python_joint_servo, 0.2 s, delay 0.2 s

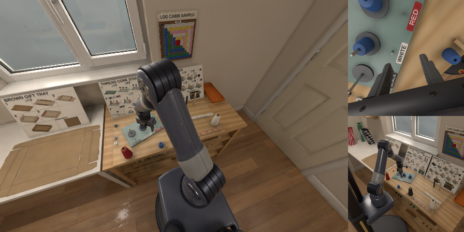R joints -22 44 92 0 43 57, 475 165 861, 1 0 -100, -58 -81 -1, 50. Torso joints 513. Base. Camera 13 131 1533, 60 -19 -78, -31 -95 0
arm.servo_j([-0.378, 0.774, 1.607, -0.002, 0.749, 1.001])
arm.gripper.move(0.050)
torso.move(0.513)
base.move(0.000, 0.000, 0.000)

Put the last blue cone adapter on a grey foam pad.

arm.servo_j([-0.349, 0.662, 1.901, 0.000, 0.571, 1.546])
